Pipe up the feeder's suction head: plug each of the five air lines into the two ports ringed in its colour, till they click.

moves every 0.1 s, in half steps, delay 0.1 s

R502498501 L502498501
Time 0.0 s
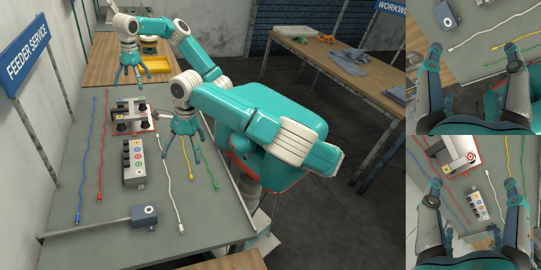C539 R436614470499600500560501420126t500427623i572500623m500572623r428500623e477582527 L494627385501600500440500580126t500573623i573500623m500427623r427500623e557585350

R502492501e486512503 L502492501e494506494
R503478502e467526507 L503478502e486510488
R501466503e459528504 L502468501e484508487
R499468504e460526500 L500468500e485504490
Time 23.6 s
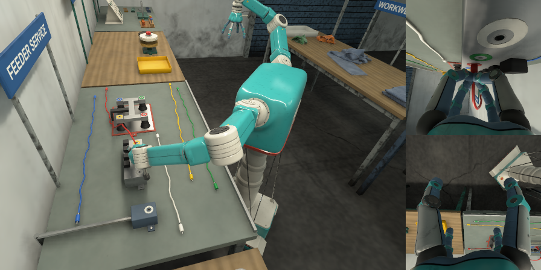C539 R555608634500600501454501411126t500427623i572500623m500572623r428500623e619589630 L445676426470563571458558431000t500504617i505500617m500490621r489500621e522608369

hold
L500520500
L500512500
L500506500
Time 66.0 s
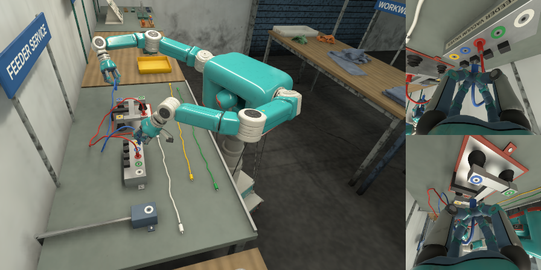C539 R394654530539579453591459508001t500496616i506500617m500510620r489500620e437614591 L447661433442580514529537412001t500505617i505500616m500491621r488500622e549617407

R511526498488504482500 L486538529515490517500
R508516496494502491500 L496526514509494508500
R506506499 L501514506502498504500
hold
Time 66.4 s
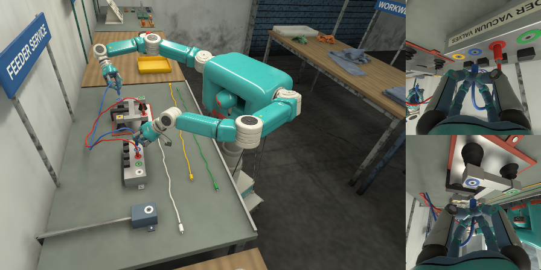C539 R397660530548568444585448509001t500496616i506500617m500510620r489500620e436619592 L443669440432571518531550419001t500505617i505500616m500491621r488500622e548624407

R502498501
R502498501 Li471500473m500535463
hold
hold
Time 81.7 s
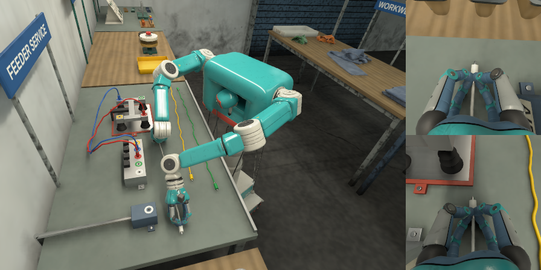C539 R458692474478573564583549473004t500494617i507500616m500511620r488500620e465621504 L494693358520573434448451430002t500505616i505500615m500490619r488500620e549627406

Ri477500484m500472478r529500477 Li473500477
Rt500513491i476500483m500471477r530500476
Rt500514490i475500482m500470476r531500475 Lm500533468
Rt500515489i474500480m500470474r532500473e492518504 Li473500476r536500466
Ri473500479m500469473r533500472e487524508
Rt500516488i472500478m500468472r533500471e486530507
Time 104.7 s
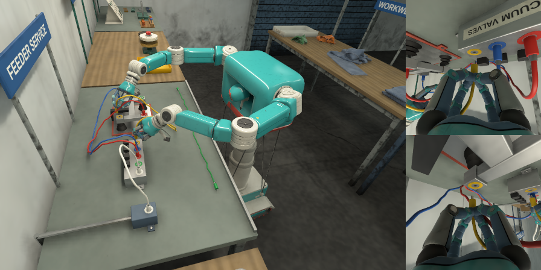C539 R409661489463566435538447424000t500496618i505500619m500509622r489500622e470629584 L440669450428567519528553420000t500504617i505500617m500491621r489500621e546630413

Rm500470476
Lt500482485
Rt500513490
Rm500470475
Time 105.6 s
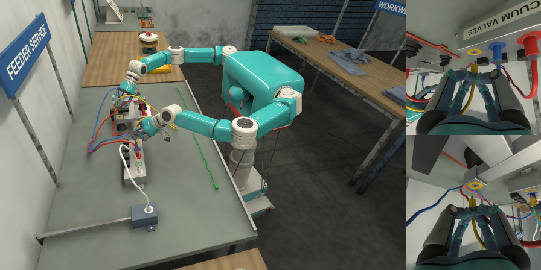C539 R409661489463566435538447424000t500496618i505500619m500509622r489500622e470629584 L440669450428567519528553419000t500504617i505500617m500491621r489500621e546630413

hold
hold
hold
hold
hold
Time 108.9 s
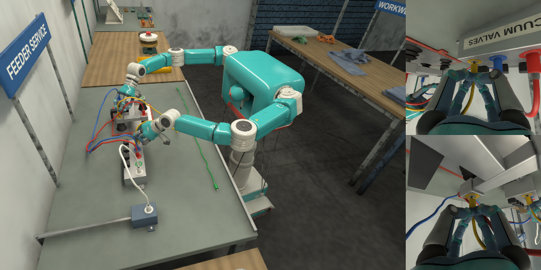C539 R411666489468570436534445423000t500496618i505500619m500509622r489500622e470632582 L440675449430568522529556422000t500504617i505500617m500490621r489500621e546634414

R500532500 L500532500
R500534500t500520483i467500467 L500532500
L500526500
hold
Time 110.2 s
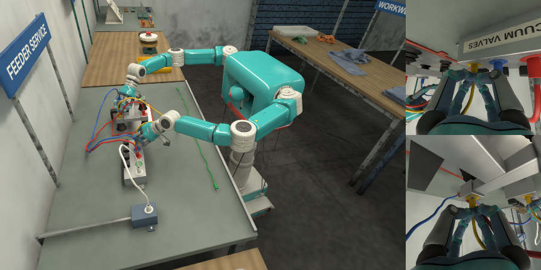C539 R411667489468570436534445423000t500497617i505500619m500509622r489500622e470632583 L440676449430568522529556422000t500504617i505500617m500490621r489500621e546635414

R502534501
R502536501
hold
R502526501
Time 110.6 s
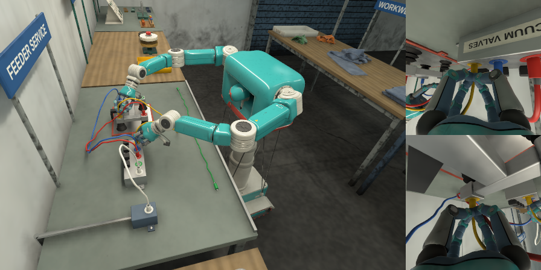C539 R411668489468569435534445424000t500497617i505500619m500509622r489500622e470633583 L440676450430568522529556422000t500504617i505500617m500490621r489500621e545635414

R502516501
R502506501
R502504501
hold
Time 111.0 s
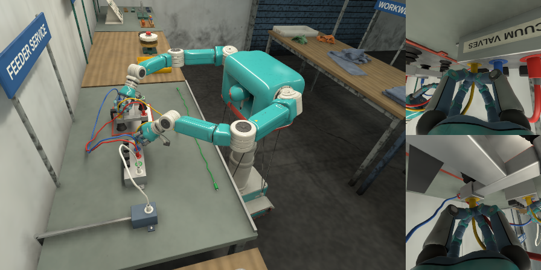C539 R411668489468570436534446423000t500497617i505500619m500509622r489500622e470632583 L440676449430568522529556422000t500504617i505500617m500490621r489500621e546635414

hold
R502498501 L503500499
R502494501 L503496499
L502494501
R502494501
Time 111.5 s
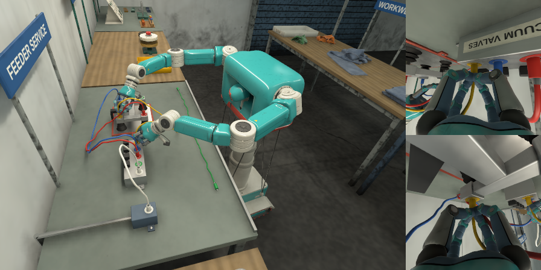C539 R411668489469571437533446423000t500497617i505500619m500509622r489500622e470632582 L440676449430568522529555422000t500504617i505500617m500490621r489500621e546635414

hold
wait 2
R502496501t500519484i468500467m500462461r539500462 L502498501i471500473m500535465r536500465
R502500501t500511491i476500479m500470474r531500474 L502500501t500489492i479500484m500527477r529500477
Rt500495501i497500496m500492493r509500493 Lt500505502i499500499m500507494r508500494
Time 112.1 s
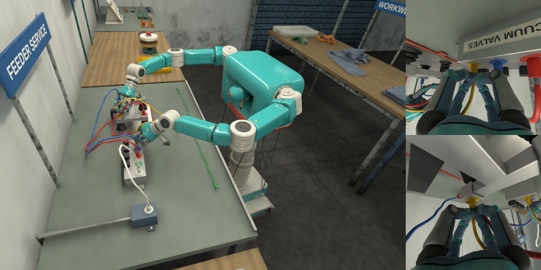C539 R411668489469571437533446423000t500497617i505500619m500509622r489500622e470632582 L440676449431568522530555422000t500504617i505500617m500490621r489500621e546635414

R502498501t500487505i510500503m500506500r496500500 L503498499t500514506i512500506m500492502r494500502
R506486506t500480505i519500504m500517501r485500501 L508490498t500520506i520500506m500483502r485500502
R510468514t500483504m500518501r484500501 L514474497m500482503r484500503
R516448527502500501500m500517501r487500501 L525456495498502499500m500484501r488500501
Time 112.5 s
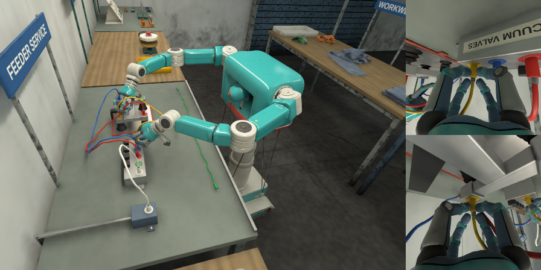C539 R411666490469571437533446423024t500481622i517500622m500518622r482500622e470632583 L441675449431568522530555422025t500520623i518500622m500481622r481500622e546634413

R522436539506498499500m500512501r495500501 L533446490496502495500t500503500r496500500
R528426548514496497500r500500501 L539438488489508491500m500495500r501500500
R533426555522492495500 L543434485484514485500m500499500
R537432563528490494500m500499500 L548436482478516478500m500501500
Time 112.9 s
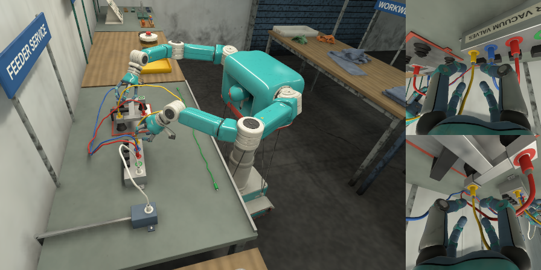C539 R416653499471576442534452419044t500475623i525500623m500532623r473500623e470624591 L448663447435573521529549418042t500525623i525500623m500469623r474500623e550627409

R543444569529488493500m500496500 L552442479477516477500m500503500
R546460576530488494500m500494500 L557452475477518477500m500504500
R549470578530488494500m500495500 L562460472477518477500m500504500
R551482579532490492500m500496500 L565472467477516477500m500503500
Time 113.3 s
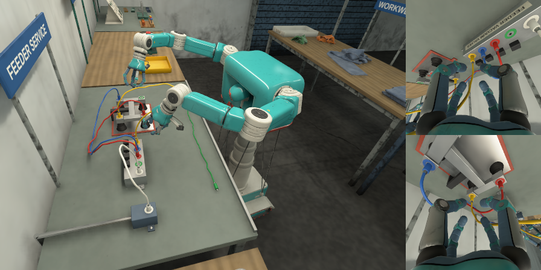C539 R425643515478588459540469414040t500475623i525500623m500528623r474500624e471613599 L460652441451586515524529407040t500525623i525500623m500472623r475500623e553616408

R550490581532490492500 L565480467477516477500
R550498581530488494500 L566488465475518476500
R550502581530488494500 L569496464475518476500
R551508579530490494500 L568502463477516477500
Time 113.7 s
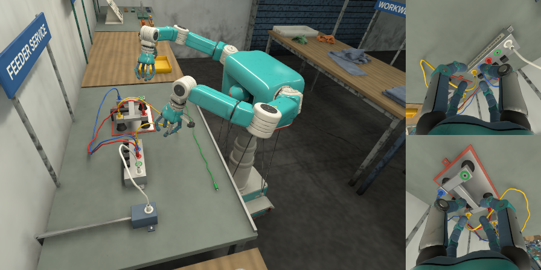C539 R436642534485597479546488412037t500475623i525500623m500525623r474500624e474608608 L475649433468595503514508401037t500525623i525500623m500474623r475500623e558610405

R552512577530490494500 L566506465477516477500e527480489
R551516579532488492500 L566508465477518477500
R550520581532488492500 L566510465477518477500
R549522578530490494500 L566516465475516476500
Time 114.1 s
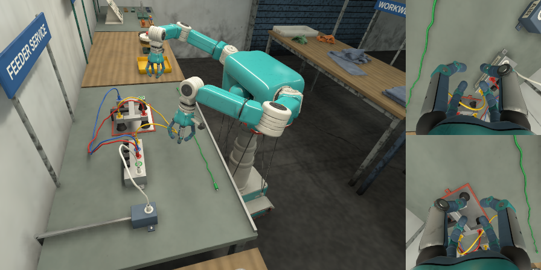C539 R445645550490599498553504415037t500475623i525500623m500525623r474500624e477606618 L488651426482598491503491400037t500525623i525500623m500474623r475500623e564606402

R549526575530490494500 L564520465475516476500
R547530577530490494500 L564520465476518479500
R549532575530488494500e521488533 L564524465477518477500
R548536573530488494500e521488530 L564528465477516477500
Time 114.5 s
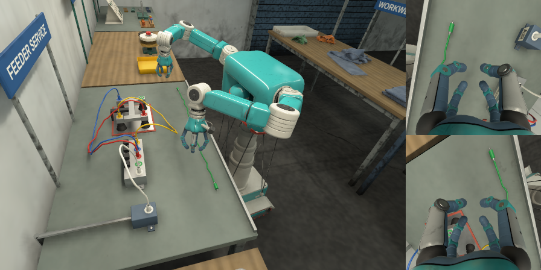C539 R456653570493597523561523424037t500475623i525500623m500525623r474500624e480606626 L504656416498596472484472405037t500525623i525500623m500474623r475500623e570605399

R546538571530490494500e517496525 L561532469477516477500
R545546570530490494500e514496519 L558540471475516476500
R542550566530490494500e509502516 L555546472475516476500
R541558561530490494500e502508508 L548552474477518477500
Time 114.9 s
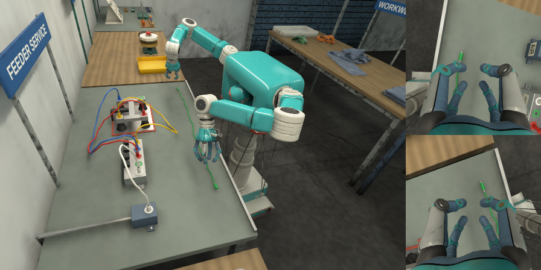C539 R465661584494590543567535435037t500475623i525500623m500525623r474500624e485604632 L516663410509590456469461413037t500525623i525500623m500474623r475500623e574606397

R537566556530490494500e493512496 L542558477476518479500
R527570542529490493500e483510479 L532560485477516480500e481520504
R519568529525490495500e475510465 L520558492481514482500e468510512
R511550517517494497500e479508467 L509544497487508487500e471508512
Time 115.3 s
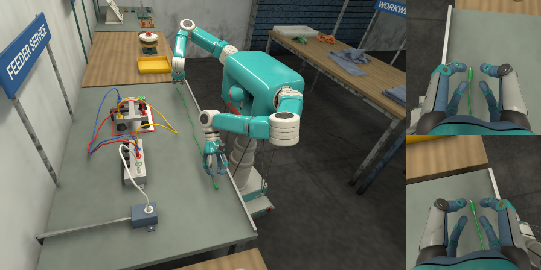C539 R473677597494577563574546451037t500475623i525500623m500525623r474500624e483606631 L526677404516577438450453428037t500525623i525500623m500474623r475500623e573611396

R507532507508496498500e486508478 L503526499494504494500
R503514502e493504488 L503510499498502499500
hold
hold
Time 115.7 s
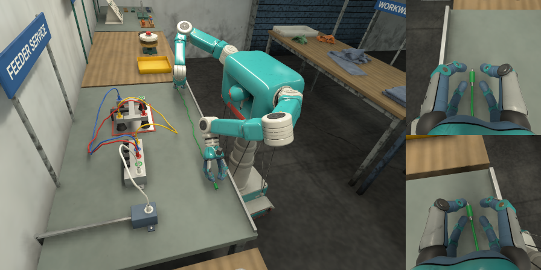C539 R474683599493573568576548456037t500475623i525500623m500525623r474500624e480608626 L526683404517573434445452432037t500525623i525500623m500474623r475500623e569612398

hold
R499502502500498500500 L502504501
R498508503500494500500 L504510501
R496518502500492500500 L504520501
R496526502500490500500 L504530501
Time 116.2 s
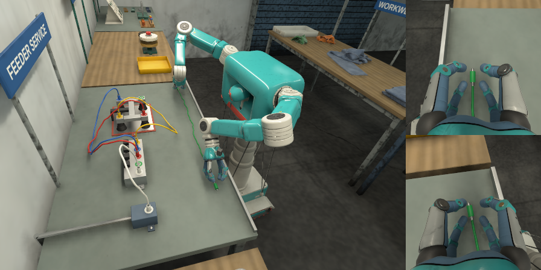C539 R473685599492573568577548458037t500475623i525500623m500525623r474500624e480608626 L527684404518573434445452432037t500525623i525500623m500474623r475500623e569613398

R496532502 L503536499
R499532502500496500500 L504534501
R499522502 L502524501
R503518502t500503500i498500500m500500501r500500501 L502518501t500497500i497500500m500501501r501500500
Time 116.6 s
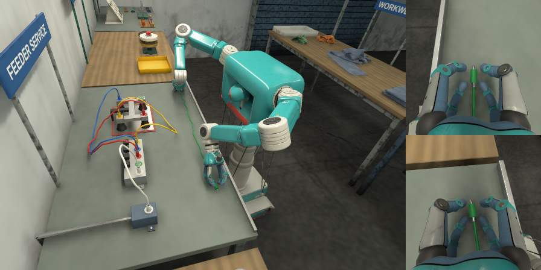C539 R472691599488573567579548462035t500475623i525500623m500523622r478500622e478612625 L527691404517573434445452432035t500525623i525500623m500476622r476500623e567617398

R501518503500500500500t500507498i489500496m500493498r507500498 L502518501t500492497i488500496m500507498r508500497
R499516502t500517492i476500488m500482491r518500491 L502516501t500484493i476500489m500517492r518500491
R502512501t500524486i466500477m500474482r526500482 L502512501t500476486i467500478m500526483r527500482
R502510501t500523485i469500477m500472478r529500478 L500510500t500487493i481500488m500516490r518500490
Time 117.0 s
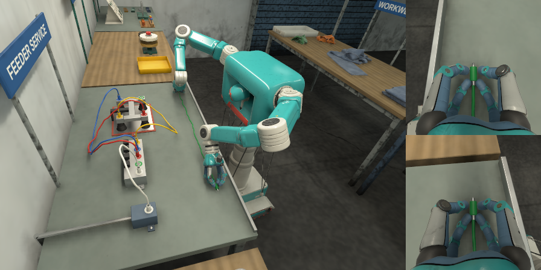C539 R472693599487573567579548462017t500483620i515500619m500513619r487500619e478613624 L528693404517574434445452432016t500517620i515500620m500487618r487500619e566618398

R503512499t500514491i476500482m500471477r530500475 L499510502t500490496i483500490m500521487r524500485
R501512498t500514491i475500481m500469473r534500470 Lt500492496m500522485r525500483
R501514498i474500480m500468472r534500469 L499512502t500491495i482500489m500523484r526500482
Rt500514490i474500479r535500468 L501514503t500489493i480500486m500525481r528500479
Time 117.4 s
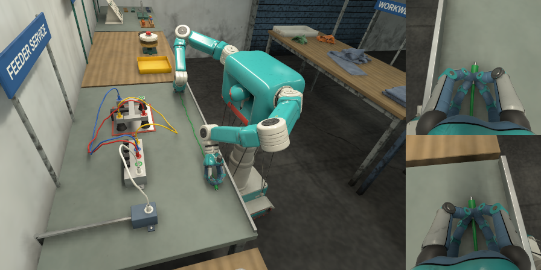C539 R472693599487573567578549462002t500495614i506500614m500510618r488500620e477613624 L527693404517573434446451432004t500507616i506500616m500489619r488500620e566619398

Rt500515489i473500478m500468470 Lt500488493i478500485m500526480r529500478
Rr535500467 Lt500488492i478500484m500527479r530500477
Rm500467469 Lt500487491i476500482m500528477r531500475
Ri472500477 Lt500486490i475500481m500529476r532500474
Lt500485489i474500479m500530474r533500472
Lt500484488i474500478m500531473r534500470
Rt500516488 L499514502i473500477m500532472r535500469
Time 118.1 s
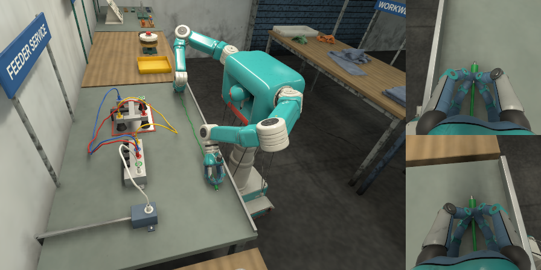C539 R472692598487573567578550462002t500495615i506500615m500510619r488500620e477613623 L527693405517573434446450432003t500506617i506500617m500490619r488500620e566619398

R503510495r536500466 L498508506t500483487i472500476m500532471r535500468
R502500489i472500476 L497498512t500482486i471500474m500533469r536500466
R504482479497500498500m500466468 L495480518503500499500m500533467r537500464
R503460473494502498500i472500476m500466467r536500465 L493460524505498503500t500482486m500534467
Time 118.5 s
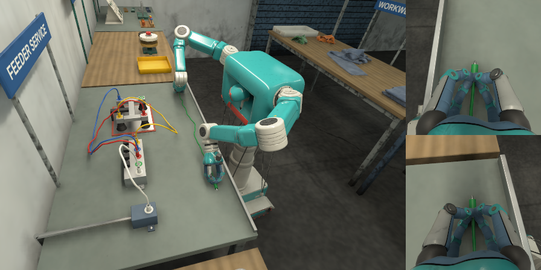C539 R473692597487573567579549462001t500496615i505500616m500510620r489500621e477613622 L527692406518573434445452432001t500505616i505500616m500490620r488500621e565619399

R503442473486504500500t500516487i472500475 L491440525509492511500
R501434477477504502500m500466466r536500465 L488432521515486517500i471500474m500534466r537500464
R497432479473504501500i471500475e532456538 L482432517519484522500
R492434480470506502500 L475434512519484525500r537500464
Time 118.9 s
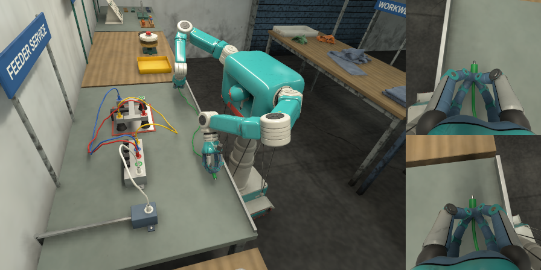C539 R473680591489581558577543454000t500496616i505500616m500510620r489500620e480607625 L524680411515580442455453424000t500504616i505500616m500490621r489500621e567613398

R486436481470508502500m500465465 L468438508521484523500i471500473e523468498
R482438481471508500500t500517487i471500474 L464442507521482523500t500482485m500535465
R477440477471506500500 L458446506519482525500
R473442475470506502500t500517486 L453452502519482525500
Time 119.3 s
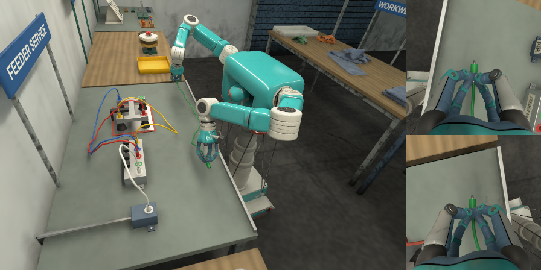C539 R469666586491592538575532441000t500496616i505500616m500510621r489500621e487600634 L516667414506590456474459412000t500504617i505500617m500490621r489500621e572606398

R472444474470506502500i471500473r537500464 L450456503521484523500
R468448472470506502500 L447458504521484523500
R465452470470506502500t500516488i472500476m500466468r535500468 L445462504519482525500
R463454469470506502500t500511493i478500484m500472477r530500477 L443468503519482525500
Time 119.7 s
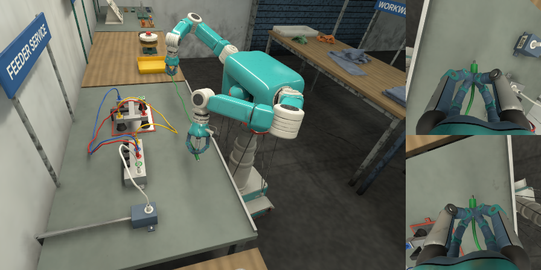C539 R462655579491598517571518432000t500496616i505500617m500510621r489500621e492598638 L504658414494595471493470405000t500504617i505500617m500490621r489500621e573604398

R462456467470506502500t500510493i479500485m500473478r529500478 L440472504519484525500
R460460466470508502500e501492498 L440474504519484525500
R458466465470508502500t500512492i477500483m500472477r530500477 L440474504521482523500r537500464
R458470462471506505500 L438478502521482523500
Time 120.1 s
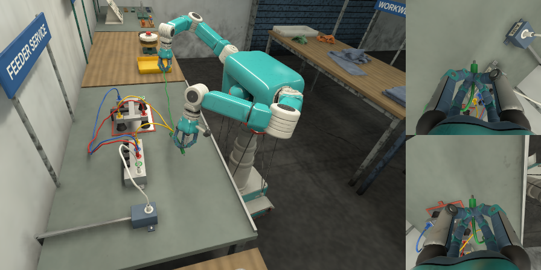C539 R453646571491599495567502426001t500495617i506500618m500510621r489500621e492597639 L490653415479596484510486402000t500504617i505500617m500490621r489500621e570605399

R456476461472506503500t500513491i476500482m500471476r531500476 L437482504519484525500
R454478460470506502500t500514489i475500480m500470474r532500474 L437486504519482525500
R453486459470506502500i474500479m500469473r533500473 L436490503519482525500
R454494457469506503500 L436494503519482525500
